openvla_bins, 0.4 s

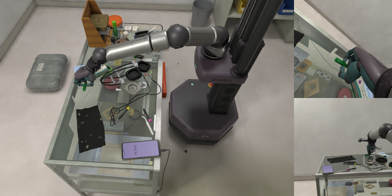R -325 -63 1137, 0 58 81, -100 -3 2, 4, tips 18 33 106, 18 60 107, 6 44 66, -10 40 59, -21 40 54. Camera 1631, 0 -58 -81

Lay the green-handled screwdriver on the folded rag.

128 128 128 128 128 128 5 128 128 128 128 128 128 128 129 127 128 130 126 128 129 126
